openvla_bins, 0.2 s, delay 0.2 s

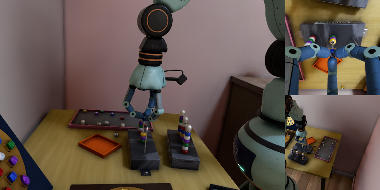R 5 64 569, -9 95 30, -41 24 -88, 9, tips 0 -13 133, 11 6 133, -11 6 133. Base. Camera 1150, 9 -95 -29

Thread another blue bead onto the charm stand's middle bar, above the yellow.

127 140 132 128 128 128 0 128 128 128 128 128 128 128 128 128 128 128 128
